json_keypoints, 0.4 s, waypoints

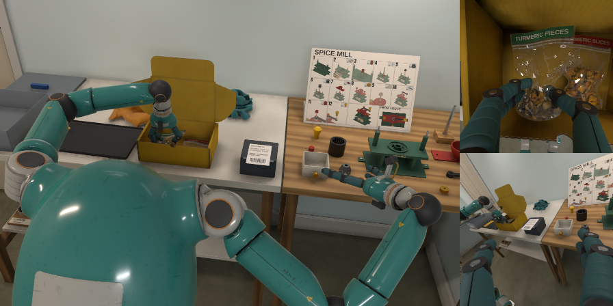R 282 -541 1026, 80 55 -26, 49 -83 -27, 126, tips 0 -75 146, 12 74 147, -12 74 147. L 575 39 857, 24 4 -97, 0 -100 -4, 21, tips 0 21 145, 12 -13 146, -12 -23 147. Base. Camera -647 -346 1702, 81 11 -57, 15 -99 3
{"right": {"points": [186.5, -607.4, 1056.8, 246.4, -480.8, 1045.9, 317.5, -602.1, 1006.3], "thumb": [0.0, -74.9, 145.6], "index": [11.5, 73.6, 146.7], "middle": [-11.5, 73.6, 146.7]}, "left": {"points": [546.2, 34.7, 973.1, 574.9, 18.7, 855.9, 574.7, 60.1, 857.5], "thumb": [0.0, 20.7, 144.9], "index": [11.5, -13.1, 146.3], "middle": [-11.5, -22.7, 146.5]}, "base": [0.0, 0.0, 0.000]}

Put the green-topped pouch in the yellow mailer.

{"left": {"points": [546.1, 34.8, 942.9, 575.0, -2.4, 824.9, 574.7, 80.9, 828.0], "thumb": [0.0, 45.2, 145.9], "index": [11.5, -42.6, 147.4], "middle": [-11.5, -44.4, 147.4]}}
